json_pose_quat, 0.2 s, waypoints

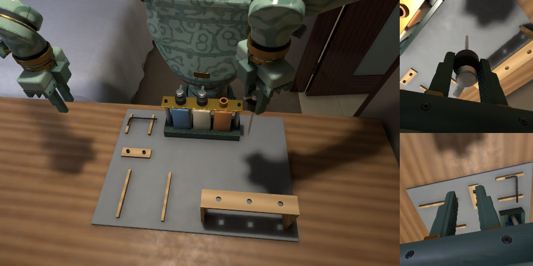R 498 -277 236, 1 -1 -100, -100 -9 -1, 25. L 475 167 290, 0 1 -100, 80 59 1, 31. Base. Camera 853 120 695, -57 -11 -82, -17 99 -1
{"right": {"position": [0.498, -0.277, 0.236], "rotation": [0.002, -0.737, 0.676, -0.006], "gripper": 0.025}, "left": {"position": [0.475, 0.167, 0.290], "rotation": [0.001, 0.450, 0.893, 0.004], "gripper": 0.031}, "base": [0.000, 0.000, 0.000]}

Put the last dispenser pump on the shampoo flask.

{"left": {"position": [0.427, 0.137, 0.286], "rotation": [-0.002, 0.238, 0.971, 0.000], "gripper": 0.000}}
